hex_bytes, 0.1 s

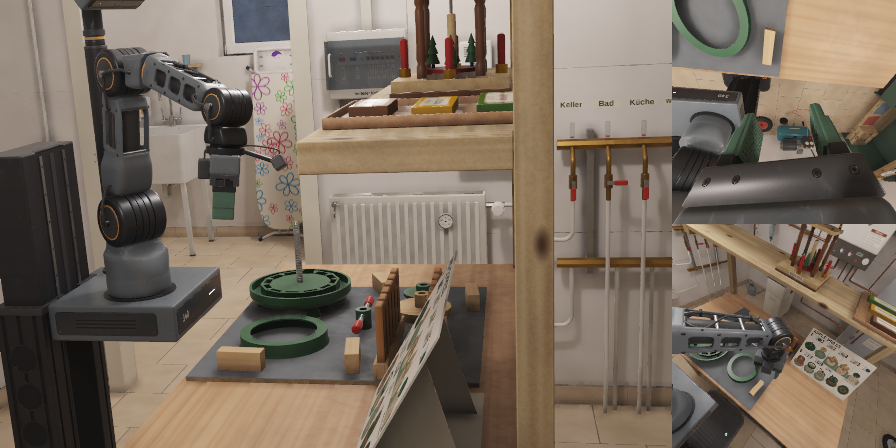R -227 325 1578, -11 99 -7, 14 -5 -99, 59. Base. Camera 657, -1 22 97, 100 6 0

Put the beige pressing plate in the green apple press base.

90579182A7D67B5730677800800800
